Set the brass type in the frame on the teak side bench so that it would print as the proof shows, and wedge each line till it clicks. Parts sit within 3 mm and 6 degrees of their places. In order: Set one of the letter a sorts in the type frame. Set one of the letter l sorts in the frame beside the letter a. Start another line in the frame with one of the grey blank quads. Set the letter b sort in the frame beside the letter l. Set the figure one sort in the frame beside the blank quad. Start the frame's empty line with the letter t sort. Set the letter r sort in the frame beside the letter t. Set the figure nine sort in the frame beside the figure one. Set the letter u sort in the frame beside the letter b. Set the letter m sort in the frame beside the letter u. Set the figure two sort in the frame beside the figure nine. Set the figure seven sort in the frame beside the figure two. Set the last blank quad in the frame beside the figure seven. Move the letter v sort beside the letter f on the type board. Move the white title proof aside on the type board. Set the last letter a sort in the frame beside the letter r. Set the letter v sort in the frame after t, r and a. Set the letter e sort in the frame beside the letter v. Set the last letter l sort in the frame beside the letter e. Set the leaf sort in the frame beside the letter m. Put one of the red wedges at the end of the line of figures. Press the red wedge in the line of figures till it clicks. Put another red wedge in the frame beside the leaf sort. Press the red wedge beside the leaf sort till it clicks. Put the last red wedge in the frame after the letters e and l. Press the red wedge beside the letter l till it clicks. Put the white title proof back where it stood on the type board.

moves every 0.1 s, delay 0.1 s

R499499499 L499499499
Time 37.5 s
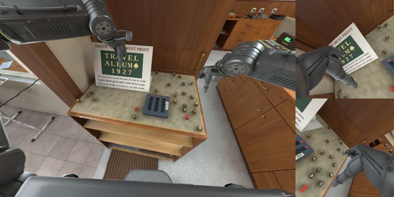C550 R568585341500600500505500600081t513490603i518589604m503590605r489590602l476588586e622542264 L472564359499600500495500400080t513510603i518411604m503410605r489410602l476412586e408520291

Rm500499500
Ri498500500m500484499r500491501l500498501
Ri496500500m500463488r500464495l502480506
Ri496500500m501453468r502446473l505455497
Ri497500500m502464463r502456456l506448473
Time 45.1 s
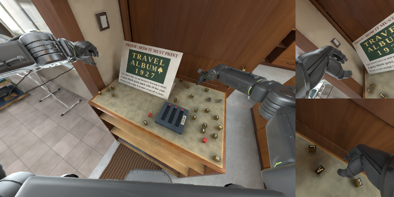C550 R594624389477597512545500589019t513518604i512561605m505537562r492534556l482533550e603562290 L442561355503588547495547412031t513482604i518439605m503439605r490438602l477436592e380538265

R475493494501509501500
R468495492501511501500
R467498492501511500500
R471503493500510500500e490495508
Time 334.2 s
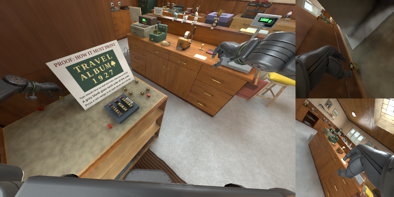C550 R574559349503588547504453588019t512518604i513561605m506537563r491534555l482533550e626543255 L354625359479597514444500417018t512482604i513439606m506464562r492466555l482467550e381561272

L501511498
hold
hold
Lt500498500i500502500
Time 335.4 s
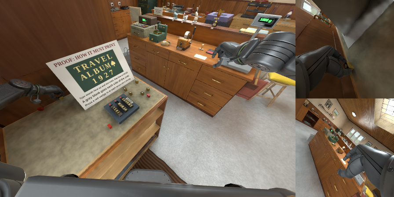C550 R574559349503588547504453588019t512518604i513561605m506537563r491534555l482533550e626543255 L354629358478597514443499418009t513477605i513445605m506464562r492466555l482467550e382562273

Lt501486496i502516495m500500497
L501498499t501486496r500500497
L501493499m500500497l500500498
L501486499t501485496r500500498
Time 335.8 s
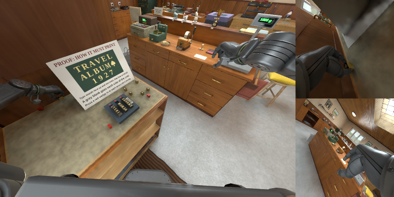C550 R574559349503588547504453588019t512518604i513561605m506537563r491534555l482533550e626543255 L354629358478597514443499418008t513477604i513447605m506464559r492466553l482467548e382562273

L501478499m500500497r500500498l500500498
L500470498
L498458497m500500497r500500498l500499498
L496446496500500499500
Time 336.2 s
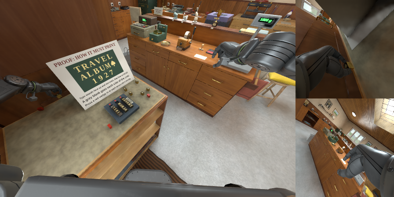C550 R574559349503588547504453588019t512518604i513561605m506537563r491534555l482533550e626543255 L354621358478596514443499418008t513476604i513447605m506464556r492466551l482466546e380558270

L494436494499500499500m500500498r500500498l500499498
L494430494
L495428494498499499500
L498428494497499499500m500499499r500499499l500499499
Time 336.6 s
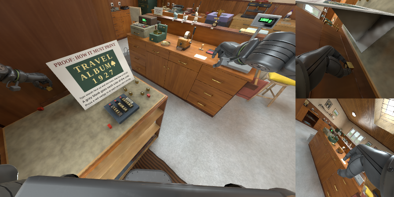C550 R574559349503588547504453588019t512518604i513561605m506537563r491534555l482533550e626543255 L352600357479597514443499418008t513476604i513447605m506464554r492466549l482465544e379552267

L503427495
L508428496497499500500
L514428497497499500500e508473507
L521431497497499500500m500499499r500499499e508471507
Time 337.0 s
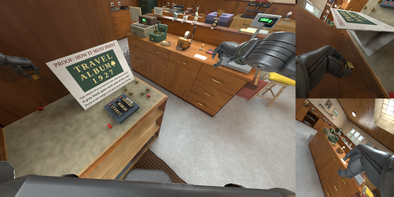C550 R574559349503588547504453588019t512518604i513561605m506537563r491534555l482533550e626543255 L353577356479597511444497417009t513476604i513447605m506463553r492465548l482465543e380545268

L533436498497500499500
L544444498
L555457499498501499500
L563472499
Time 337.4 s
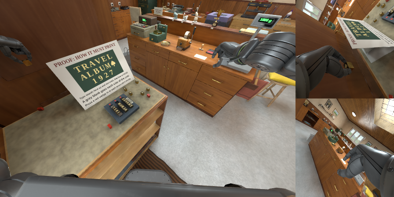C550 R574559349503588547504453588019t512518604i513561605m506537563r491534555l482533550e626543255 L365559355480598508444495417009t513476604i513447605m506462552r492465547l482465543e381538268

L568488498499502500500
L571502497500503500500e495502490
L570514496501504499500e495504491
L569523495501504499500
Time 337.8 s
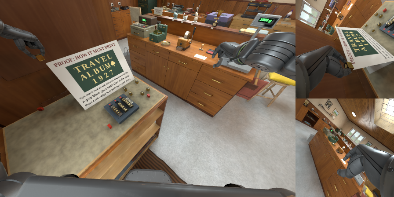C550 R574559349503588547504453588019t512518604i513561605m506537563r491534555l482533550e626543255 L387557355479597508443494418009t513476604i513447605m506462552r492465547l482465543e380539264

L567530494501504499500
L565535494501504499500
L562540493501504499500
L560542492501504499500
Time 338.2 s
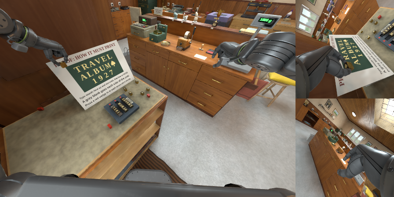C550 R574559349503588547504453588019t512518604i513561605m506537563r491534555l482533550e626543255 L407567354479597510440495420009t513476604i513447605m506462552r492465547l482465543e378541263

L558545491502504499500
L556547490e503504509
L554549490502504499500e504503511
L553551489e506502515
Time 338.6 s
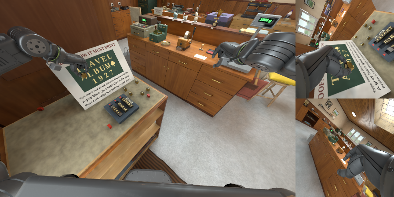C550 R574559349503588547504453588019t512518604i513561605m506537563r491534555l482533550e626543255 L425582352479597513437497422009t513476604i513447605m506462552r492465547l482465543e379543266

L551552488502504499500e508502518
L550554488502504499500
L548554487
L545554487501504499500
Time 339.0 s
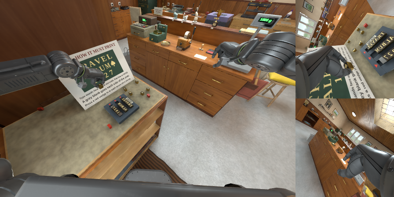C550 R574559349503588547504453588019t512518604i513561605m506537563r491534555l482533550e626543255 L440599349480597516435498424009t513476604i513447605m506462552r492465547l482465543e382544272

L539550487
L532545488501503499500
L525538490
L518531492501502500500
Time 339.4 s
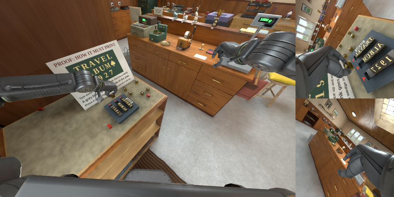C550 R574559349503588547504453588019t512518604i513561605m506537563r491534555l482533550e626543255 L451614345480597517433499426009t513476604i513447605m506462552r492465547l482465543e386547279

L511520494
hold
L502503498
hold
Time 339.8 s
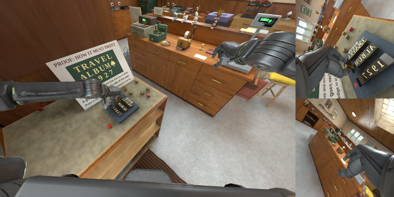C550 R574559349502588547504453588019t512518604i513561605m506537563r491534555l482533550e626543255 L454619344480596518432500427009t513476604i513447605m506462552r492465547l482465543e387550282

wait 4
L499500499
hold
hold
L500506500495500504500
L501512501490500508500e517491520
L501513501490500508500e516492519
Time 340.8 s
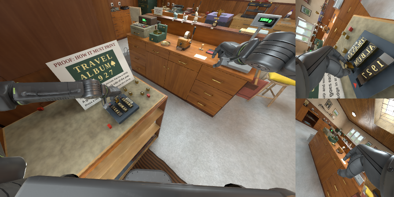C550 R574559349503588547504453588019t512518604i513561605m506537563r491534555l482533550e626543255 L454620344479596515432496427009t513476604i513447605m506462552r492465547l482465543e389549284

L501510500e513495514
L501506499499500501500
L501503499503500498500
L499504498506500495500
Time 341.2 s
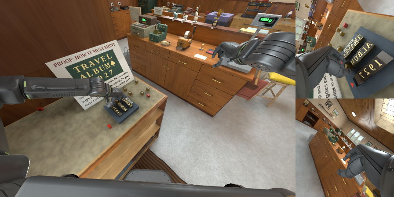C550 R574559349502588547504453588019t512518604i513561605m506537563r491534555l482533550e626543254 L454623344474596509432488428009t513476604i513447605m506462552r492465547l482465543e391548286

L498505497507500494500
L499506495506500494500
L501505495
L502503496
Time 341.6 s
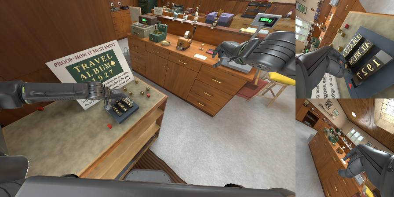C550 R574559349502588547504453588019t512518604i513561605m506537563r491534555l482533550e626543255 L454625344479597515432497427009t513476604i513447605m506462552r492465547l482465543e389551284

hold
L501500498t500485495i502513496r499499500
hold
hold
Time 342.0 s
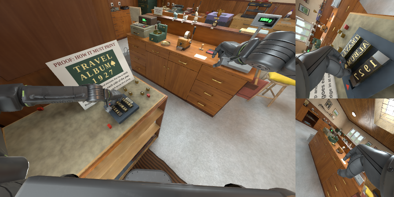C550 R574559349502588547504453588019t512518604i513561605m506537563r491534555l482533550e626543255 L455626344480597516432498427009t512476604i513447605m506462552r492464547l482465543e388552284

hold
Lt501493498i501507498
Lt501500500i500501500
Lt500501500i500499500
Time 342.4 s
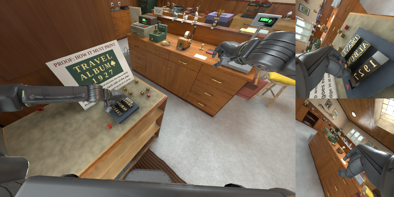C550 R574559349502588547504453588019t512518604i513561605m506537563r491534555l482533550e626543255 L455626344480597516432498427009t512476604i513446605m506462552r491464547l482465543e388552284

Lt500501500i500498500
Lt500501500i500498500
Lt500502500i500497500
Lt500503500i500496500
Lt500502500
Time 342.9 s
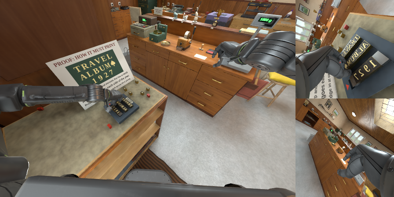C550 R574559349502588547504453588019t512518604i513561605m506537563r491534555l482533550e626543255 L455626343480597516432498427014t512480604i513443605m506462552r491464547l482465543e388552284

Lt500501500i500497500
hold
L500496499
L499490499
L499479499m500501502r500500501l500500501
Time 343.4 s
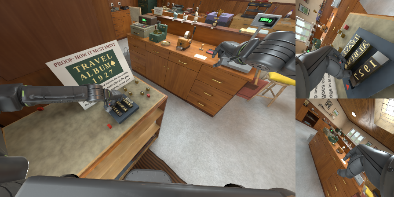C550 R574559349502588547504453588019t512518604i513561605m506537563r491534555l482533550e626543255 L455625343480597516432498427017t512481604i513441605m506462552r491464547l482465543e388552284

L500469498m500501505r500502503l500501503
L500467497499504500500t501502500i500498500r500502506l501502505
L499473493498512499500m499500505r500501504l500501503
L498482489497519499500i500499500m499500505
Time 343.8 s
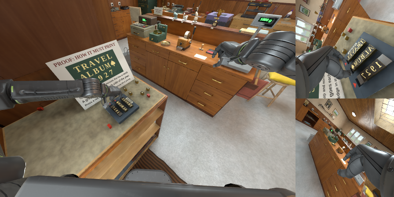C550 R574559349502588547504453588019t512518604i513561605m506537563r491534555l482533550e626543255 L455616343481597516429498430018t513482604i513439605m506463557r491466552l482466547e387548281

L498490485497523499500r500500502l500500501
L498495482497524499500m500500502
L498499481496525499500m500500502
L498501479496525499500r500500502l500500501
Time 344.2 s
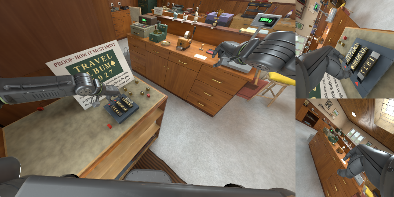C550 R574559349502588547504453588019t512518604i513561605m506537563r491534555l482533550e626543255 L454613338486598517413496451019t513482604i513439605m505463561r491466554l482466548e384546276

L498503479495525499500
L498504478495525499500
L498505478495525499500
L498505477495525499500
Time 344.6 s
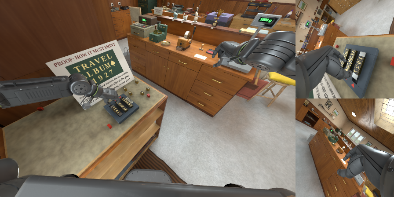C550 R574559349502588547504453588019t512518604i513561605m506537563r491534555l482533550e626543255 L454615331491598515403495477019t513482604i513439605m505463562r491466555l481466549e382548274

L498505477495525499500
L497505476494525499500
L497505476494525499500
L496505475494525499500
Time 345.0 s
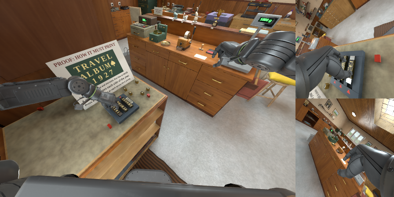C550 R574559349502588547504453588019t512518604i513561605m506537563r491534555l482533550e626543255 L453616324496599511400495505019t513482604i513439605m505463562r491466555l481466549e381551273

L496505475495525499500
L495505475495525499500
L495505475495525499500
L494505475495525499500
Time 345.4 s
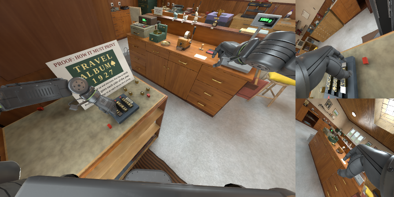C550 R574559349502588547504453588019t512518604i513561605m506537563r491534555l482533550e626543255 L452618316500600506405498533019t513482604i513439605m505463562r491466555l481466549e381553273

L494505476496525500500e504500507
L493507478496525500500
L494510482496525501500
L495510487497521501500
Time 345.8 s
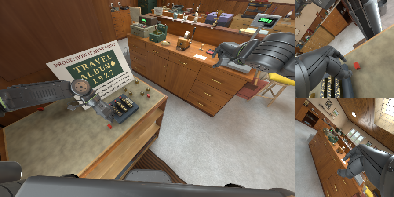C550 R574560349502588547504453588019t512518604i513561605m506537563r491534555l482533550e626543255 L450621309501600502418500558019t513482604i513439605m505463562r491466555l481466549e382554275

L498507492
hold
hold
hold
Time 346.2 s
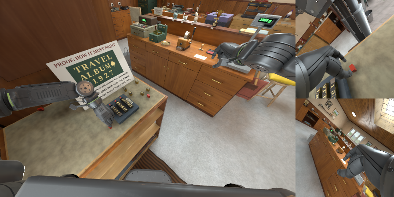C550 R574560349502588547504453588019t512518604i513561605m506537563r491534555l482533550e626543255 L449623307500600500425500567019t513482604i513439605m505463562r491466555l481466549e383554276

hold
L500509499
L500518499500501501500
L500522499
L500518499
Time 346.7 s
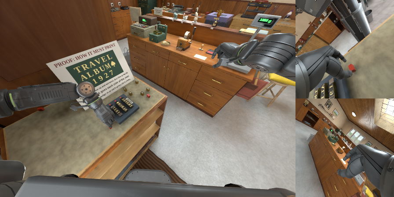C550 R574560349502588547504453588019t512518604i513561605m506537563r491534555l482533550e626543255 L449626307500600500426500567019t513482604i513439605m505463562r491466555l481466549e384556278

L500511499500500500500
hold
hold
Lt500498500i500502500l501501501
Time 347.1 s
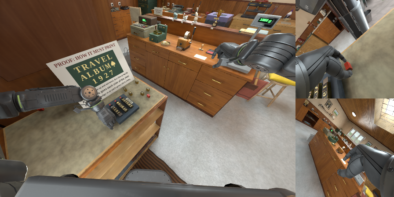C550 R574560349502588547504453588019t512518604i513561605m506537563r491534555l482533550e626543255 L449630307500600499426500567019t513482604i513439605m505463562r491466555l481466549e385557279

Lt500496500i500504500
Lt500499500i500502500
Lt500496499i500504499
Lt500499500i500502500
Lt500497500i500504500
Lt500498501
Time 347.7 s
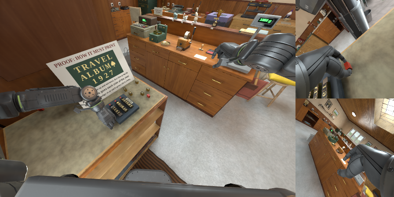C550 R574560349502588547504453588019t512518604i513561605m506537563r491534555l482533550e626543255 L449630307500600500426500567013t513478604i513443605m505463562r491466556l482467550e385557279

Lt500497500i500504500
Lt500496500i500504500
Lt500498500i500502500
Lt500493498i501507498m500500499r500500499l500500499
Lt501487496i502512496m500500497r500500497l500500498
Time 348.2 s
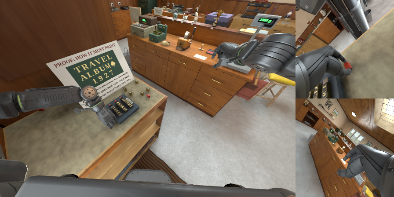C550 R574560349502588547504453588019t512518604i513561605m506537563r491534555l482533550e626543255 L449630307500600500426500567010t513477605i513445606m505463562r491466556l482467550e385557279

L500499499t501485495i502514495l501500498
L500494499t501485495i502514495m500500497l501500498
L500488499m500500497r500500498l501499498
L500479499t501486496r500500498e499490496
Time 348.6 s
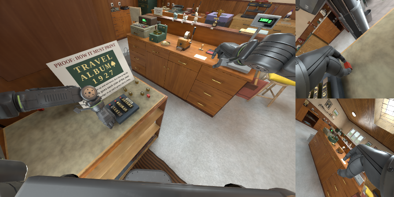C550 R574560349502588547504453588019t512518604i513561605m506537563r491534555l482533550e626543255 L449629307500600500426500567008t513475604i513446605m505463559r491466553l482467547e384557278

L500474500500499500500m500500497r500500498l500500498
L500473503500492500500
L500475507500485500500m500500498r500500498l500500498
L499479512500479500500m500500498r500500498
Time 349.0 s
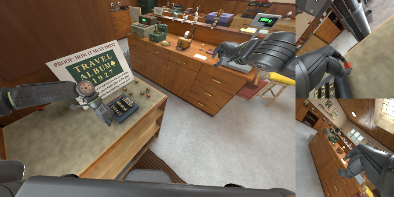C550 R574559349502588547504453588019t512518604i513561605m506537563r491534555l482533550e626543255 L449621307500600500423500564008t513475604i513447605m505463556r492466551l482467545e383553276

L499483516500476501500
L498486519500475501500m500499498r500499498l500499499
L498489521500475501500
L498491523501475501500
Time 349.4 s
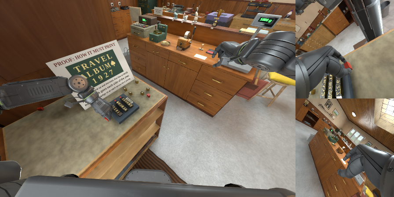C550 R574559349502588547504453588019t512518604i513561605m506537563r491534555l482533550e626543255 L449616313499600499409499542008t513475604i513447605m505463553r492466548l482466544e381552273

L498492523501475500500e499494497
L498494523501475500500e500495499
L498495522501475500500
L497497522501475500500
